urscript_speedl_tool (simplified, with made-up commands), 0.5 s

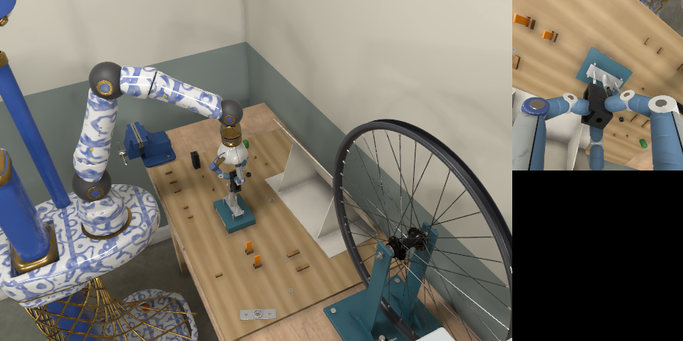R -107 935 1030, -2 100 3, -43 -3 90, 22, tips 0 -16 131, 18 8 132, -19 9 132. Base. Camera 1140, -3 66 75, 100 4 0

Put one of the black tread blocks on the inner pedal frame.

speedl(in_tool([0.008, -0.012, 0.017, -0.10, 0.00, 0.00]), a=5)
rq_move(243)
set_thumb([0.000, 0.000, 0.000])
set_index([0.000, 0.000, 0.000])
set_middle([0.000, 0.000, 0.000])
set_base([0.000, 0.000, 0.000])
